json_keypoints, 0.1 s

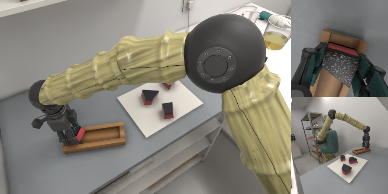R 690 252 929, 1 0 -100, 97 -22 1, 54. Camera 247 110 1568, 60 -22 -76, -37 -93 -2
{"arm": {"points": [689.5, 252.6, 1048.9, 654.4, 260.6, 928.7, 726.0, 244.1, 929.1]}}

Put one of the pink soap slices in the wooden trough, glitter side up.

{"arm": {"points": [689.6, 252.5, 1043.7, 659.4, 259.5, 923.5, 721.4, 245.2, 923.9]}}
